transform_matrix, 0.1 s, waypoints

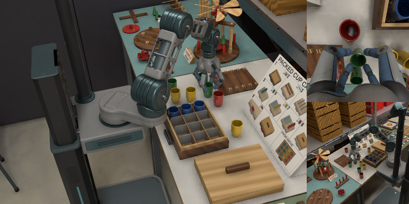R 513 157 71, 0 0 -100, -72 70 0, 53, tips 0 -36 157, 35 0 157, 0 37 157, -36 0 157. Base. Camera -5 -1197 1142, 14 77 -63, 97 -24 -7
matrix: -0.695 -0.719 0.003 0.513 -0.719 0.695 -0.001 0.157 -0.001 -0.003 -1.000 0.071; gripper: 0.053; thumb: 0.000 -0.036 0.157; index: 0.035 0.000 0.157; middle: 0.000 0.037 0.157; ring: -0.036 0.000 0.157
base: 0.000 0.000 0.000

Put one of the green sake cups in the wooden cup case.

matrix: -0.694 -0.720 0.007 0.513 -0.720 0.694 -0.016 0.157 0.006 -0.016 -1.000 0.070; gripper: 0.044; thumb: 0.000 -0.030 0.157; index: 0.029 0.000 0.157; middle: 0.000 0.032 0.157; ring: -0.029 0.000 0.157
